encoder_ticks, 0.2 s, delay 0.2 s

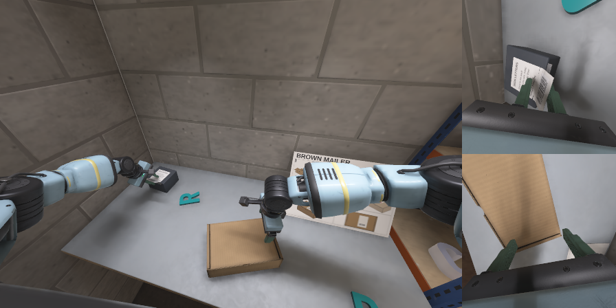R joints 99 24 -113 106 76 -66 -11, 411 -76 133, 14 2 -99, 98 14 14, 92. L joints 84 48 -106 52 111 -34 -111, 620 472 87, 50 -14 -86, -83 22 -52, 29. Torso joints 518. Base. Camera 97 10 659, 81 9 -58, 11 -99 0
3170,2317,765,3259,2912,1293,1918,92,3002,2600,840,2637,3316,1661,790,29,518,0,0,2048

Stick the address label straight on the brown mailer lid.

3169,2318,765,3258,2913,1293,1917,92,3009,2625,828,2681,3292,1678,818,13,518,0,0,2048
